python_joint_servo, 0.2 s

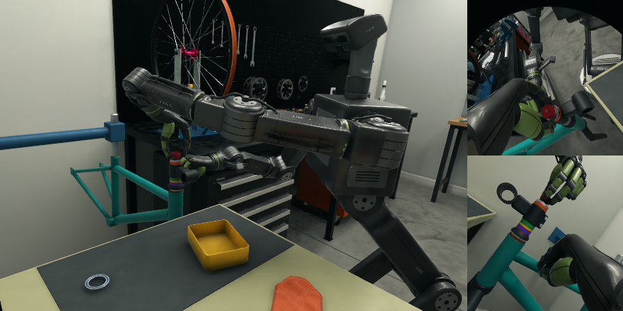R joints 13 31 -28 117 -164 29 -160, 526 -93 17, 62 36 -70, 61 33 72, 0, tips 15 42 124, 22 51 126, 4 50 125, -12 51 122, -28 53 109. L joints 96 -1 -77 31 119 -107 -95, 528 -4 148, 0 0 -100, 72 69 0, 32, tips 15 -24 124, 24 -70 126, 6 -70 125, -10 -40 66, -22 -39 59. Torso joints 349. Base. Camera 414 896 414, -6 -96 -28, -100 5 6
right.servo_j([0.232, 0.547, -0.480, 2.044, -2.861, 0.510, -2.800])
right.gripper.move(0.000)
right.move_thumb(0.015, 0.042, 0.124)
right.move_index(0.022, 0.051, 0.126)
right.move_middle(0.004, 0.050, 0.125)
right.move_ring(-0.012, 0.051, 0.122)
right.move_little(-0.028, 0.053, 0.109)
left.servo_j([1.669, -0.019, -1.347, 0.538, 2.086, -1.873, -1.655])
left.gripper.move(0.032)
left.move_thumb(0.015, -0.024, 0.124)
left.move_index(0.024, -0.070, 0.126)
left.move_middle(0.006, -0.070, 0.125)
left.move_ring(-0.010, -0.040, 0.066)
left.move_little(-0.022, -0.039, 0.059)
torso.move(0.349)
base.move(0.000, 0.000, 0.000)

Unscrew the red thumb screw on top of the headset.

right.servo_j([0.232, 0.547, -0.480, 2.044, -2.860, 0.509, -2.799])
right.move_thumb(0.015, 0.045, 0.123)
right.move_index(0.021, 0.048, 0.124)
right.move_middle(0.004, 0.049, 0.125)
right.move_little(-0.028, 0.054, 0.109)
left.servo_j([1.670, -0.020, -1.349, 0.539, 2.084, -1.872, -1.653])
left.gripper.move(0.026)
left.move_thumb(0.015, -0.028, 0.124)
left.move_index(0.024, -0.064, 0.126)
left.move_middle(0.006, -0.065, 0.125)
left.move_little(-0.021, -0.039, 0.059)
